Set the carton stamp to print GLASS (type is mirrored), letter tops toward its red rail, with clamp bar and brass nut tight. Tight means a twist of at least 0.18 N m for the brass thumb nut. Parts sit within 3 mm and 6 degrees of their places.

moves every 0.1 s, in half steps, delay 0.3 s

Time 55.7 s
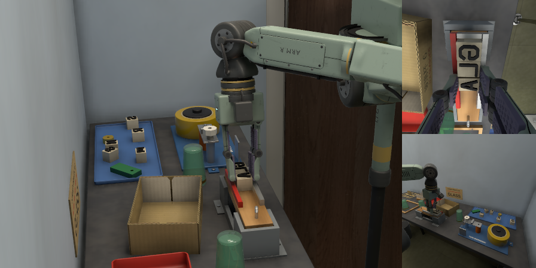C522 R515636537503598479599500514031e590581501

hold
R500494500
R500482500
R493470507500506500506
R482464516500514500500
R462470535500530500500
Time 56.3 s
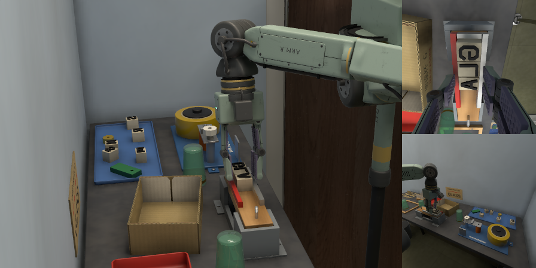C522 R515636537503598479599500514040e590581501

R442484554500548500500
R426494568500564500500
R421498575500574500500
R421500575500578500500
R421502575500578502500
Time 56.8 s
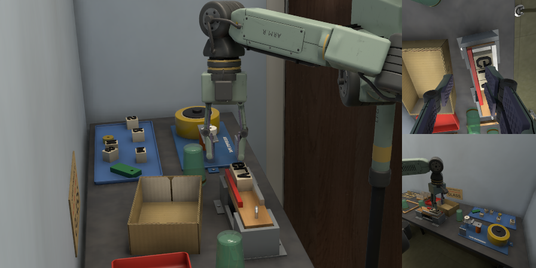C522 R505629546497598479599500486046e580578502

R419500577500578502500
R419500577500580502500
R421500577502580500500
R421500577502580500500
R419500577500578502500
